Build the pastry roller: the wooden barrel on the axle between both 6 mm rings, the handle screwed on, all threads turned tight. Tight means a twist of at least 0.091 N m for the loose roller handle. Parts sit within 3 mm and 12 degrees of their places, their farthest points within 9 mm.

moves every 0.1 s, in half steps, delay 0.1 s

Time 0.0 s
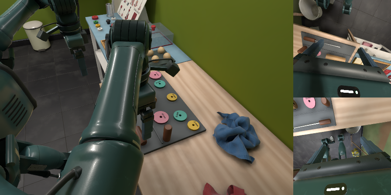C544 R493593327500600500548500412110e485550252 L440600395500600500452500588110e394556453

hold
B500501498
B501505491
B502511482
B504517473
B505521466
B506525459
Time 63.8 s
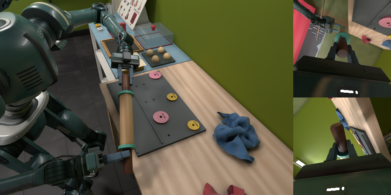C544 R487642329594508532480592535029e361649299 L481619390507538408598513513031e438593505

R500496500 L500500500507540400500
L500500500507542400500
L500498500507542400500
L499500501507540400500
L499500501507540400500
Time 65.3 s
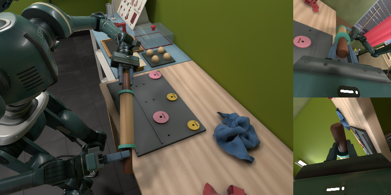C544 R487641329595507532481591537029e361649299 L481619390508537408406472481031e435604503

L499500499508542398500
R500500500 L499500499507540400500
L499500499507540400500
L499498499507542400500
L499498499507542400500
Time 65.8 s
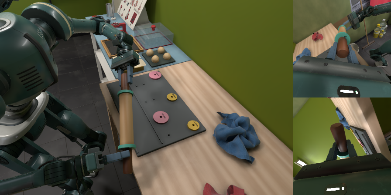C544 R486641329594508533480591536029e361649298 L481619390508537408421559517031e434609502

L499500499507542400500
L499500499507540400500e497512494
L499500499508540401500
L499500501508540401500
L500500500508536412500
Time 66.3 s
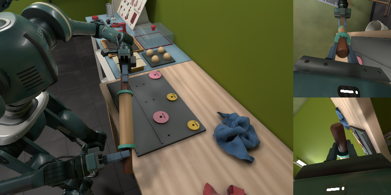C544 R486641329594508533480591536029e361648297 L481618390507537407508592538031e433613500

L500500500506528431500
L499500499504516460500
hold
hold
L499500501500500500500
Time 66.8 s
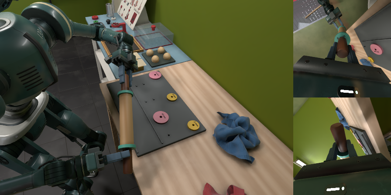C544 R487641329594508533480592535029e361648297 L481619390507537408558573534031e433616499

hold
hold
L500500500499490528510
L500500500496478559500
L500500500494468583500
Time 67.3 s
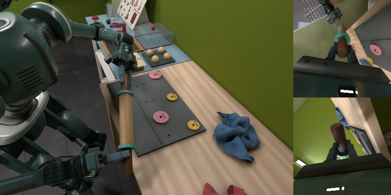C544 R487641329594508533480592535029e362648297 L481619390507537408552578535031e433616499

L500500500494460595500
L500500500493458603500
L499500501493458606500
L500500500492458604500
L500500500492458604500
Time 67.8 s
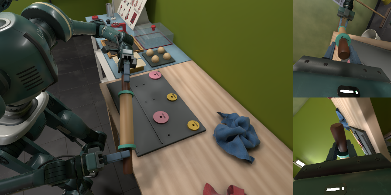C544 R487642329594508532480592534029e361649298 L481619390507538408463587533041e434612500

L500498500492458604500e505476509
L500498500493458606500
L497500500493458606500
L500500500492458604500
L500500500492458604500
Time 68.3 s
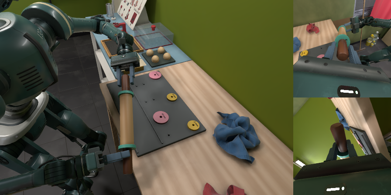C544 R487642329594508532480592534029e361649299 L481619390507538408401517499041e435606502

L500500500492458604500
L499500501492458604500
L499500501493458606500
L500500500493458606500
L500500500492458604500
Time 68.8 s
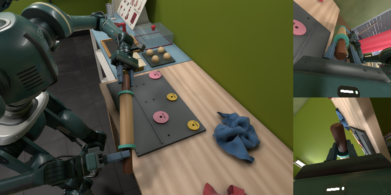C544 R487641329594508532480592534029e361649299 L481619390507537407436430467041e436602503

L500500500493458603500
L499500499493458603500
L499500499493458606500
L499500501493458606500
L500498500492458604500
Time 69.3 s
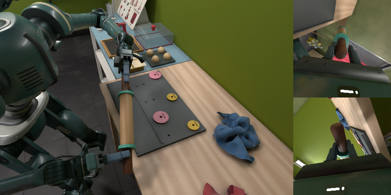C544 R487642329594508532480592534029e361649298 L481619389507538408533412467041e437599504

L500498500492458604500
L500500500492458604500
L500500500493458606500
L499500499493458606500
L500500500492460602500e504480502
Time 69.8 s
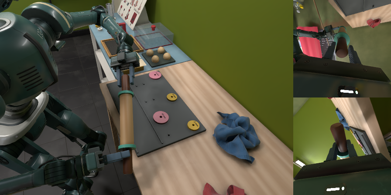C544 R487642329594508532480592534029e361649299 L481619390507537408598480499041e438595504

L499500501494464589500
L499500501496472571500
L499500501496484542500
L500500500498494516500
hold
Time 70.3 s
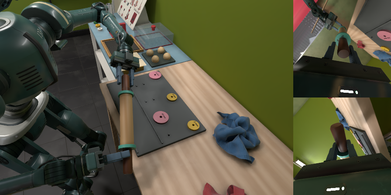C544 R487642329594508532480592534029e361648298 L481619390507537407584548526041e438592505

hold
L500500500503512472488
L500500500506524442500
L500500500505532418500
L499500499505538404500
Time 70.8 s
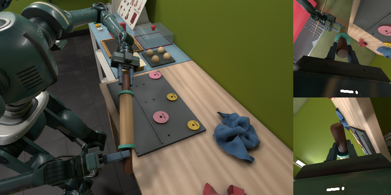C544 R487641329594508532480592535029e361648298 L481619390507538408593531520031e438592504

L500498500507542397500
L500498500508542396500
L500500500508542396500
L499500501507544394500
L499500501508544396500
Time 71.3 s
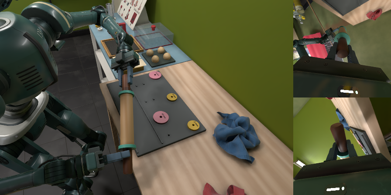C544 R487642329595509531480591535029e361649300 L481619389508538408581444484031e437596504

L500500500507542397500
L500500500508542396500
L500500500508542396500
L500498500508542396500
L500498500508542396500
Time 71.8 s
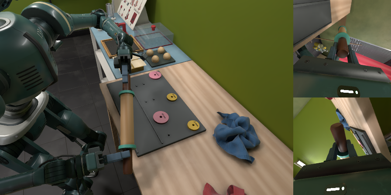C544 R487641329595508531480591536029e361649300 L481619389508537407491408462031e436600504

L500498500508544396500
L500500500508542396500
R500498503499498499500 L500500500508542396500e499510499
L500498500507542394500
R499498501 L499498499507542394500
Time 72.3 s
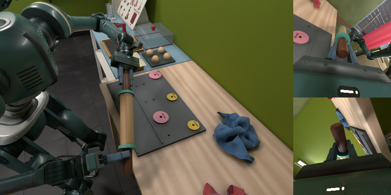C544 R487641329594508532480591537029e361649299 L481619390507538408410462477031e436604503

L499500499508542396500
L499500499508542396500
L499500499508542396500
L499500499508544396500
L499500499508544396500
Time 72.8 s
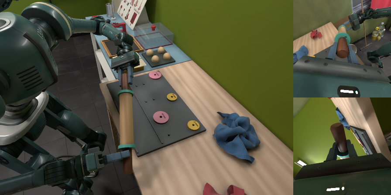C544 R486641329594508533480591536029e361649298 L481619390508538408417553515031e434609501

L499500499508542396500
L499500499508542396500e499510496
L499500499508544396500
L499500499508542398500
L497500500506536411500
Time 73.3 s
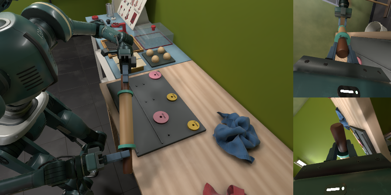C544 R486641329594508533480591536029e361648298 L481619389508537408504593538031e434613500

L497500500506530428500
L499502499504518458497
R500498500501498499500 L500500500498490521500
hold
hold
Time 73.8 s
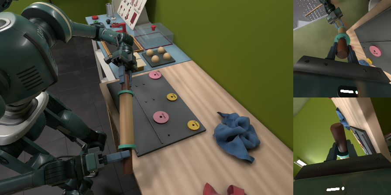C544 R487641329594507533481592535029e361648298 L480619389507537407548580536031e433615499

hold
hold
L501498501498492521510
L501498501496482545500
L500500500496474568500
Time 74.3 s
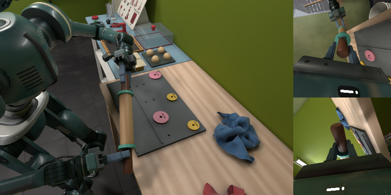C544 R487641329594507533481592535029e362648297 L481618389507537407532587537040e433615499

R500498500503500500500 L499500499495470579500
L500500500494466583500
L500500500495466582500
R500498500503502500500 L500498500495472573500
L500498500496478556500
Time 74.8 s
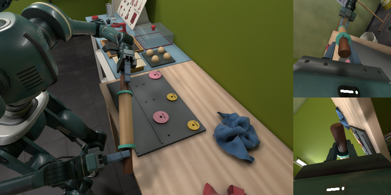C544 R487641329594507533481592535029e362648296 L481619389507538408457585531041e434612500

L499500501498486532500
hold
L499500499500500503500
hold
hold
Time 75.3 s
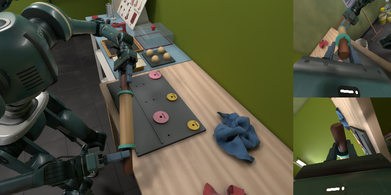C544 R487642329594508533481592535029e361649298 L481619389507538408438574526041e434610501

L500500500500504489488
L500500500501510475500
L500498500502518453500
L501498501506524436500
L500500500506528431500
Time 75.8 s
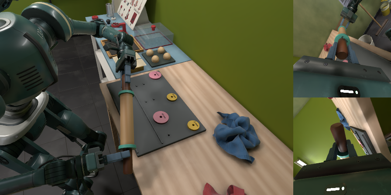C544 R487641329595507532481591536029e361649299 L481618389507537407460586532031e434612500

L500500500504526435497e500506497
R499498501 L500500500504522446500
L500498500504518458500
L500500500502510476500
L500500500502504490500
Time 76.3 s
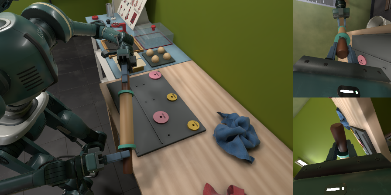C544 R487641329594507532481591536029e361649298 L481618389507537407511592538031e434614500

hold
hold
hold
L497500500500500500514
hold
hold
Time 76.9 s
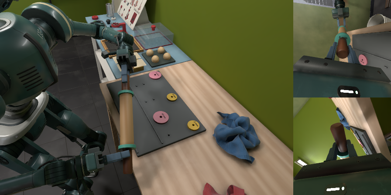C544 R487642329594507532481591535029e361649298 L481618389507537407513592538037e434614500

L500500500
L500494514
L496486537
L494474558
L494462569
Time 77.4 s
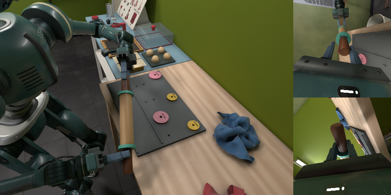C544 R487642329594508533480592535029e361649298 L481617393507537408513592538045e431611502

R504498513499496501500 L494456564
R512500536491490503500 L496456545
R518502557484482504500 L497468525
R522504570481478507500 L498484510
R524504574479476507500
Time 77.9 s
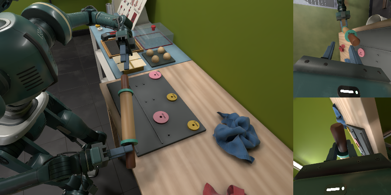C544 R489642336591513538477594525029e367651299 L479607406507537408513592538045e423598510

R525502576479476507500
R524502574477476508500
R524504574479476509500
R520508564480478511500
R516514548483484514500
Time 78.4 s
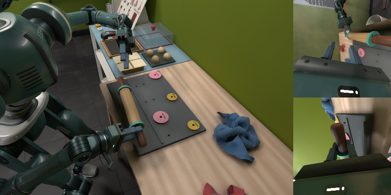C544 R496644356580530552467594495029e387655301 L479606407507537408513592538045e423598510

R509518527485490519500 L500500500
R504524510487496524500
R499524501487500527500
R499524499488502525500
R499518499491502525500
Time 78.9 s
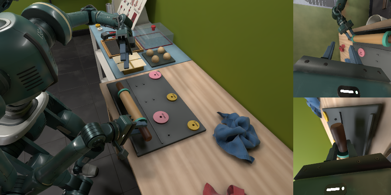C544 R498650363568553551452584476029e401654302 L479606407507537408513592538045e423598510

R499512499492502527500e543492517
R499508499488500528500e549490520
R499506499488500528500
R499508499488500528500
R499506499487500527500
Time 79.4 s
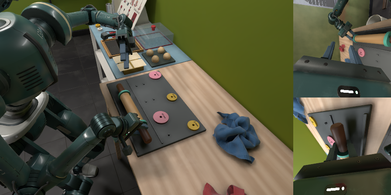C544 R498653363552572545433567469029e413652306 L479606407507537408513592538045e423598510

R499504499487500524500e555474494
R500504500488500522500e551470481
R499504499493500515500
R499502499494498506500
Re507494493
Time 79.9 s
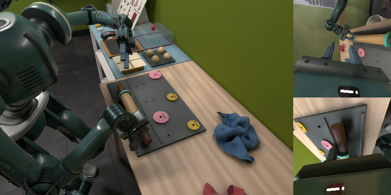C544 R498654363535585539420549465029e425646305 L479606407507537408513592538045e423598510

hold
hold
hold
hold
R500496500503500500500
